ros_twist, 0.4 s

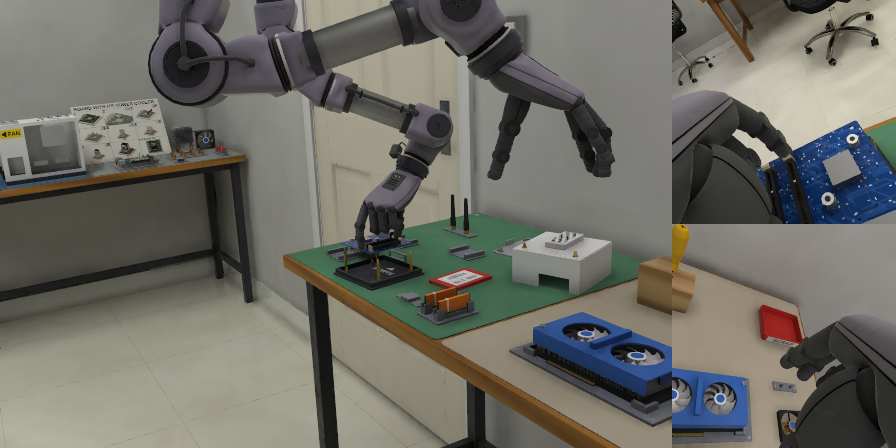R 400 -300 303, 0 0 -100, 100 0 0, 96, tips 15 -12 123, 26 105 124, 5 106 125, -16 106 122, -40 102 103. L 206 184 81, -9 10 -99, 76 65 0, 48, tips 14 -3 124, 24 -87 126, 5 -45 63, -12 -43 56, -28 -40 51. Base. Camera 188 -1139 475, -5 96 -26, 100 3 -7

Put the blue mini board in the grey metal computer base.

right_twist: {linear: {x: 0.000, y: 0.000, z: 0.000}, angular: {x: 0.00, y: 0.00, z: 0.00}}
right_gripper: {position: 0.096}
right_thumb: {thumb_x: 0.000, thumb_y: 0.000, thumb_z: 0.000}
right_index: {index_x: 0.000, index_y: 0.000, index_z: 0.000}
right_middle: {middle_x: 0.000, middle_y: 0.000, middle_z: 0.000}
right_ring: {ring_x: 0.000, ring_y: 0.000, ring_z: 0.000}
right_little: {little_x: 0.000, little_y: 0.000, little_z: 0.000}
left_twist: {linear: {x: 0.002, y: 0.000, z: -0.091}, angular: {x: 0.01, y: -0.01, z: 0.01}}
left_gripper: {position: 0.033}
left_thumb: {thumb_x: 0.000, thumb_y: 0.000, thumb_z: 0.000}
left_index: {index_x: 0.000, index_y: 0.000, index_z: 0.000}
left_middle: {middle_x: 0.000, middle_y: 0.000, middle_z: 0.000}
left_ring: {ring_x: 0.000, ring_y: 0.000, ring_z: 0.000}
left_little: {little_x: 0.000, little_y: 0.000, little_z: 0.000}
cmd_vel: {linear: {x: 0.000, y: 0.000}, angular: {z: 0.000}}
